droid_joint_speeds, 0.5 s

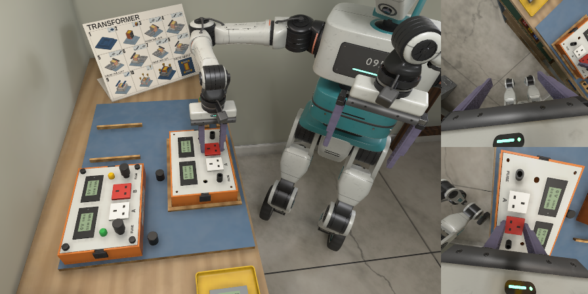R joints 72 72 -69 111 -94 96 3, 406 -362 82, -1 0 -100, 58 -82 0, 49. L joints 120 13 -92 80 -62 100 -111, 440 22 293, 0 0 -100, 0 -100 0, 128. Torso joints 317. Base. Camera 1001 -63 771, -63 -29 -72, -45 89 4

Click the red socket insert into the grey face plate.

[-0.03, 0.00, 0.00, 0.00, -0.02, -0.03, -0.01, 0.71, 0.00, -0.01, 0.00, -0.02, 0.00, 0.00, -0.01, 0.00, -0.002, 0.000, 0.000, 0.000]
